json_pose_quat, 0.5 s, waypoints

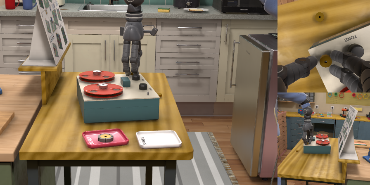R 676 -168 104, -1 0 -100, 6 100 0, 23, tips 0 -24 177, 15 22 178, -15 22 178. Base. Camera 355 1443 512, 18 -94 -29, -98 -19 2
{"arm": {"position": [0.676, -0.168, 0.104], "rotation": [0.004, -0.028, -1.000, 0.002], "gripper": 0.023, "thumb": [0.000, -0.024, 0.177], "index": [0.015, 0.022, 0.178], "middle": [-0.015, 0.022, 0.178]}, "base": [0.000, 0.000, 0.000]}

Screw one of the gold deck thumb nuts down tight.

{"arm": {"position": [0.678, -0.167, 0.103], "rotation": [0.004, 0.429, -0.903, 0.002], "index": [0.015, 0.021, 0.178]}}
